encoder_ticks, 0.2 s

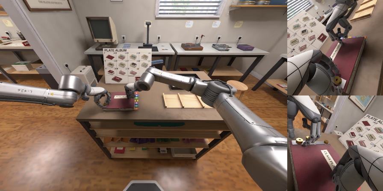R joints 72 31 -64 86 -118 51 -146, 634 108 43, 0 18 -98, 76 63 12, 0, tips 22 48 87, 18 54 135, 7 47 80, -11 44 72. L joints 94 82 -117 129 49 -27 54, 572 260 54, -1 1 -100, -81 59 1, 35, tips 14 -25 134, 25 -76 135, 6 -76 136, -11 -44 71. Torso joints 690. Base. Head 0 42. Camera 137 1 515, 74 0 -67, 0 -100 0
2871,2403,1317,3030,702,2630,388,0,22,48,87,18,54,135,7,47,80,-11,44,72,3118,2981,720,3513,2605,1745,2665,35,14,-25,134,25,-76,135,6,-76,136,-11,-44,71,690,0,0,2048,2048,2525

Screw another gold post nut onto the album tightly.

2865,2399,1313,3022,702,2627,384,0,22,48,87,16,63,137,6,47,80,-11,43,72,3028,2968,815,3559,2451,1525,3011,35,15,-25,134,25,-76,135,6,-76,136,-11,-44,71,691,0,0,2048,2050,2526
